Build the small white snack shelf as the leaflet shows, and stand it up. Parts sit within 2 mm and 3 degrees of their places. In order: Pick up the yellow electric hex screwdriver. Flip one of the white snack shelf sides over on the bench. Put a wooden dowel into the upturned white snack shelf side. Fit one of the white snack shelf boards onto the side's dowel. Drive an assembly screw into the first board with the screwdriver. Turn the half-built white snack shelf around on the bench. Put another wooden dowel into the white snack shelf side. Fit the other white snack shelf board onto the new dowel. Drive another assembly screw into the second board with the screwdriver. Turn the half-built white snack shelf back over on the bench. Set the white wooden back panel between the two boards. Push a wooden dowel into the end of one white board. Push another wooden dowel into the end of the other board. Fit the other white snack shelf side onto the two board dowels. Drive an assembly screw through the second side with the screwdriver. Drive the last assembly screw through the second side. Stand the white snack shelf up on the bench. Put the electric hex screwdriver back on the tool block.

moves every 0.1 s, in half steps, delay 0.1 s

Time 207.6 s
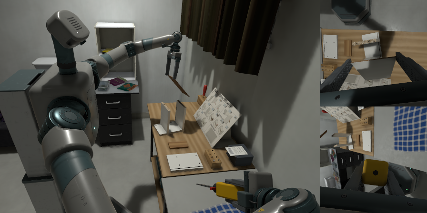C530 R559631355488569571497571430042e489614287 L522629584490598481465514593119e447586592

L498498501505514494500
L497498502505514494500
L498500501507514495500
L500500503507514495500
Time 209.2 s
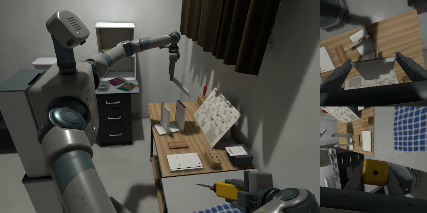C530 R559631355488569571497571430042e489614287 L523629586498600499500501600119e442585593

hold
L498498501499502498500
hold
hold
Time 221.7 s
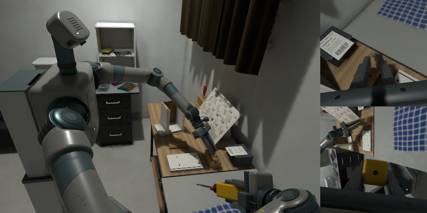C530 R559631354488569571497571430042e489614287 L589704477553571453434499424020e493617554

L496496501
hold
L496500501
L494516499
L496534498500498500500
L496542498
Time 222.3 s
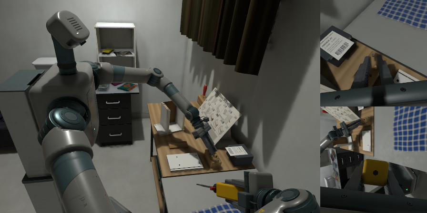C530 R559631354488569571497571430042e489614287 L590705477553571454435499424020e493618554

L496540501
L497526502
hold
hold
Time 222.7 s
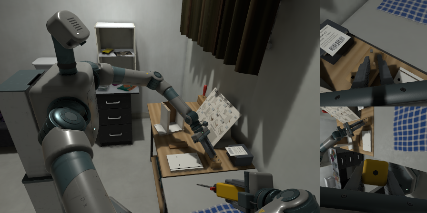C530 R559631354488569571497571430042e489614287 L589713477553571454435499424020e493623552

hold
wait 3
L493496500
hold
hold
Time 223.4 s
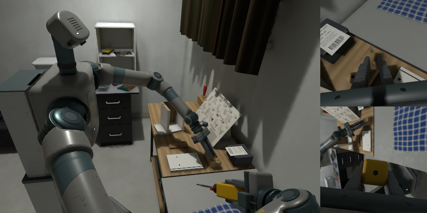C530 R559631354488569571497571430042e489614287 L589713477553571454435499424020e492623552

hold
hold
L498498501499500498479
hold
hold
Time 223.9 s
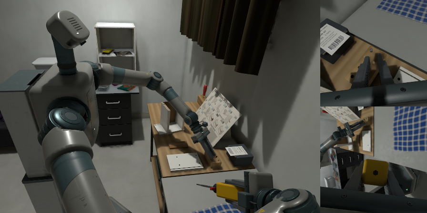C530 R559631354488569571497571430042e489614287 L589713477554571454435499424006e492623552

L496498501
hold
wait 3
L496482501
L496456501
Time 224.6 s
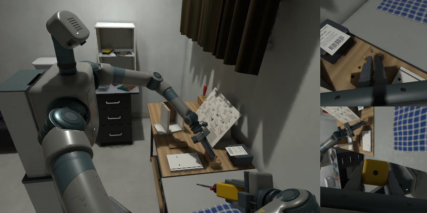C530 R559631354488569571497571430042e489614287 L589713477554570454435499424006e492623552

L490432517501498502500
L475424544501492504500
L461428574502486506500e462450564
L454434594500482507500e450448572
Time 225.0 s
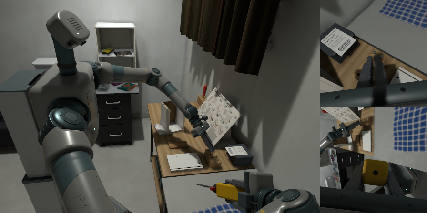C530 R559631354488569571497571430042e489614287 L586701484554572457439499421006e488616561

L450436603500480507500
L450436606500480507500
L452432605501478504500
L453432604501476502500
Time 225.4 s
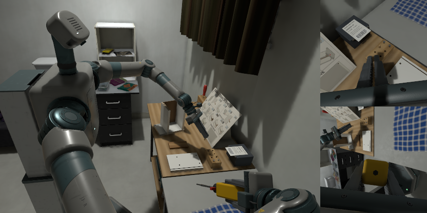C530 R559631354488569571497571430042e489614287 L579691500556574463448497415006e479610571

L453432604501474502500e422466560
L454430605500474500500e423464554
L453430607502472499500e424464549
L453432607500470497500e422470545
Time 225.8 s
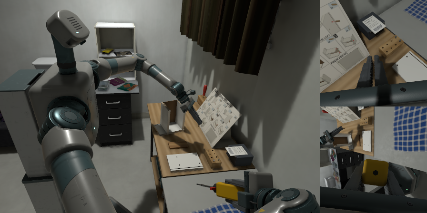C530 R559631354488569571497571430042e489614287 L571678519561574473462497407006e464603583

L452434609500468497500
L452438612500466497500
L451442615502464496500
L451448618501460494500e419486528
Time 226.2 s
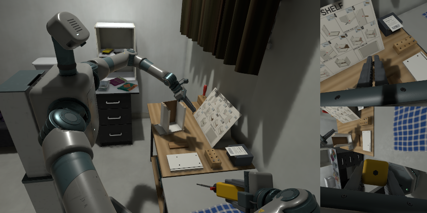C530 R559631355488569571497571430042e489615287 L563667539567573486482498402006e449599591

L449458619501458494500e421490524
L447468623501456494500e428490519
L444480625502456496500e434494514
L443492628502454499500
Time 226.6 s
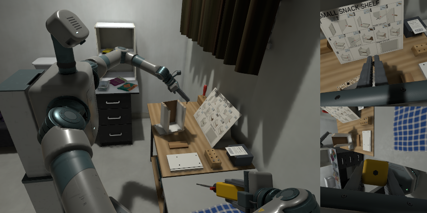C530 R559631355488569571497571430042e489614287 L554660560570571505508499400006e433596596

L449510612503458500500
L461536584503468500500
L474542550502480499500
L487528524502490499500
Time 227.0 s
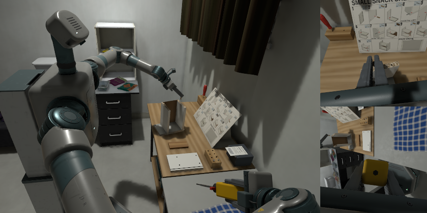C530 R559631355488569571497571430042e489614287 L545663579567571522531500405006e424597598

hold
hold
hold
hold
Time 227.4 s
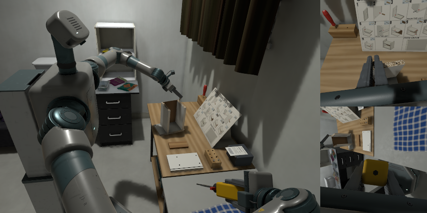C530 R559631355488569571497571430042e489614287 L545665581567571524533501406006e423598598

hold
L500500500
hold
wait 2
L497506502498500501500
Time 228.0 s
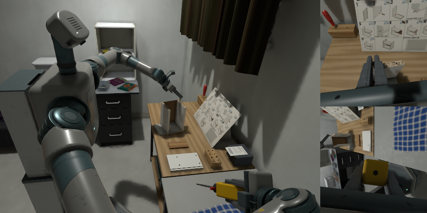C530 R559631355488569571497571430042e489614287 L545666580567571524533500406006e424598598

L497514502
hold
L497506500
L497506500
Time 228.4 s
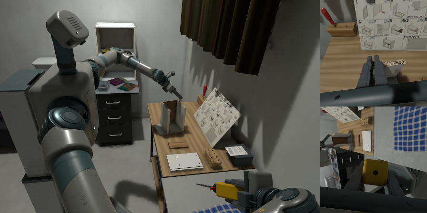C530 R559631355488569571497571430042e489614287 L545668581566571523533500406006e424599597

L497510500
L497514500
L497514500
L497516500
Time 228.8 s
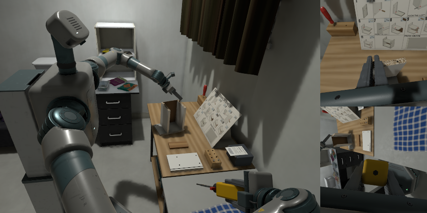C530 R559631355488569571497571430042e489614287 L545669581567571523533500406006e424599597

L497520500
hold
hold
L497506500
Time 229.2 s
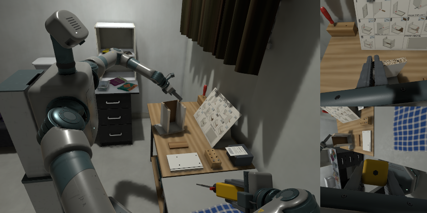C530 R559631354488569571497571430042e489614287 L545670581567570524533500406006e424600597

L497502500
L497500500
hold
hold
L499500498498500501510
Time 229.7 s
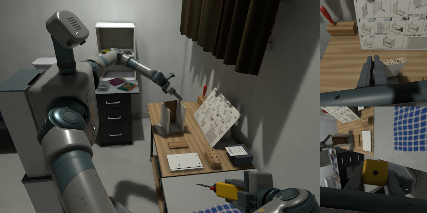C530 R559631355488569571497571430042e489614287 L545670581567571524533500406006e424600597

hold
hold
hold
hold
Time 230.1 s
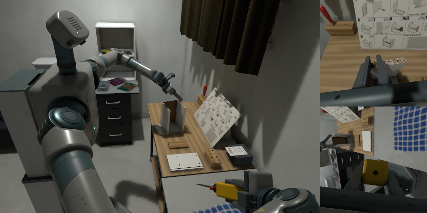C530 R559631355488569571497571430042e489614287 L545671581566571523533500406016e424600597

hold
L497496502500500503500
L497490502494498519500
L494482502488498538500e547474494
L493484497482500551500e568468489
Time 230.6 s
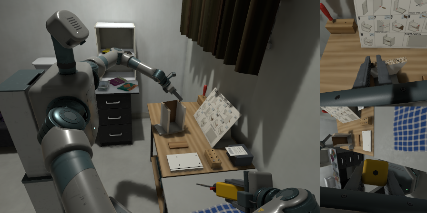C530 R559631355488569571497571430042e489614287 L545670581561576522534500406016e425599597

L489490495479500557500e583470483
L488496494479500557500e592476477
L487496492479500557500e595480472
L490496492484500540500e573488478
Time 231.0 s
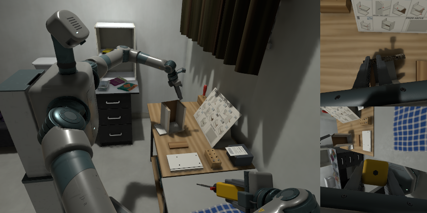C530 R559631355488569571497571430042e489614287 L543668581532594512534500406016e438594595

Le544496486
hold
hold
hold
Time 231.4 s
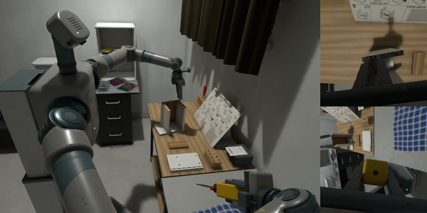C530 R559631355488569571497571430042e489614287 L543668580519598506534500406016e446592592

L498500501500500500484
L498500501
hold
hold
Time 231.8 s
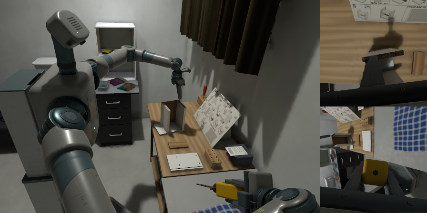C530 R559631355488569571497571430042e489614287 L543668580519598506534500406000e446592592

hold
L497502500
L497506500
L497512500
L497512500
L497512500
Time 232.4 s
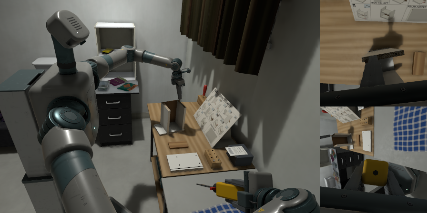C530 R559631355488569571497571430042e489614287 L543669580519598506534500406000e446593592

L497516500
L497520500
L497526500
L497528500
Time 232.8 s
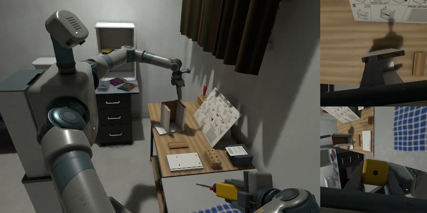C530 R559631354488569571497571430042e489614287 L543670580520598507534500406000e446593592

L496530501
L496534501
L496536501
L496540501
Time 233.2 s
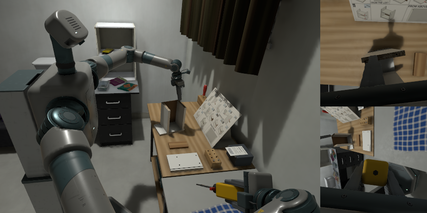C530 R559631354488569571497571430042e489614287 L543671580520598507534500406000e446594592

L496542501
L496546501
L496548501
L496550501
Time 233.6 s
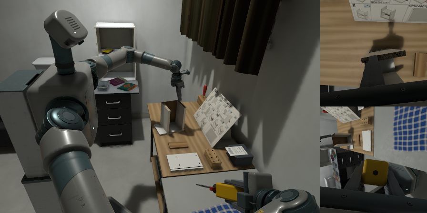C530 R558631354488569571497571430042e490614287 L543672580520598507534500406000e447594592

L501504504500500500500
L500502503498500501500
R501496504
L497502500498500501500
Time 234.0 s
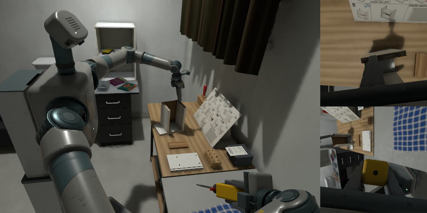C530 R559631354488569571497571430042e490614287 L543673580520598508534500406000e447595592

L494502499
hold
hold
L494502499498500501500
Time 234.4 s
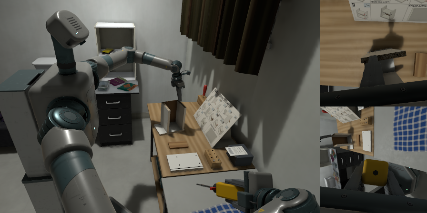C530 R559631354488569571497571430042e489614287 L543673580520598507534500406000e447594592

hold
hold
hold
L503474490500506497540
L512452475500512493540
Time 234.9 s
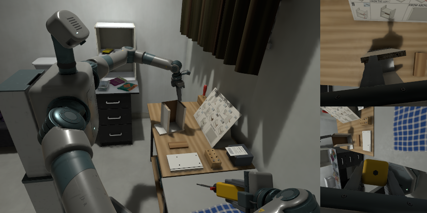C530 R559631355488569571497571430042e489614287 L543673580519598506534500406000e446594592

L532454441497528482540
L550480408494544475500
L561504389494552470500
L565512381495554469500e531516488
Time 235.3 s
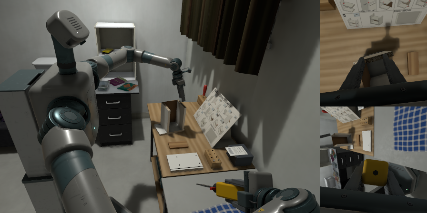C530 R559631355488569571497571430042e489614287 L549667568530595500515495401049e447595592

L562518380494550470500
L562520380495548472500
L561524381493544473500
L559530383494542475500
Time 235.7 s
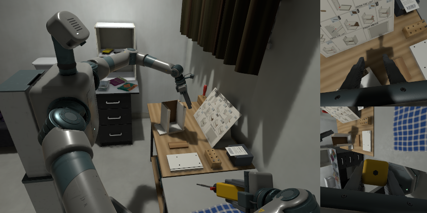C530 R559631355488569571497571430042e489614287 L560670550543589487486493401049e452597590

L557534386496538476500
L555536388497536478500e560538463
L554540389495532479500e565538457
L552544390496530481500
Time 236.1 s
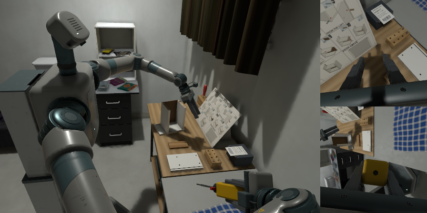C530 R559631355488569571497571430042e489614287 L571676529551582473461494408049e461604584

L551550391496526483500
L550552394497524485500
L550554397498520487500
L550556397498518490500
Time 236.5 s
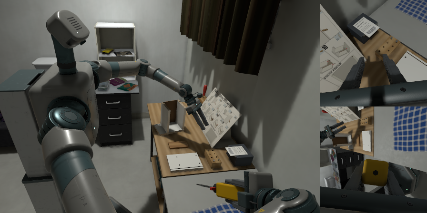C530 R559631354488569571497571430042e489614287 L581685509553576462445497416049e473612576

L549560399498514490500
L547562401499510491500e562552417
L547564403500508493500e560550411
L543562411499506496500e554548410
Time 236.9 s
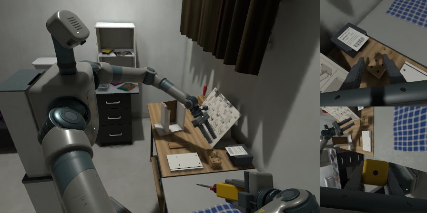C530 R559631354488569571497571430042e489614287 L590696490553572456437499422049e484622563

L528544439e537534435
L512520472
hold
hold
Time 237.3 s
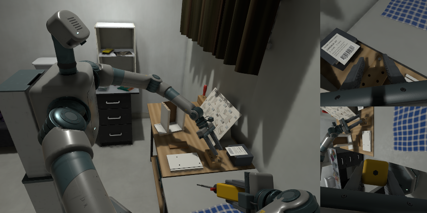C530 R559631354488569571497571430042e489614287 L596705478553571454435500424049e491628551

hold
hold
hold
L497498502
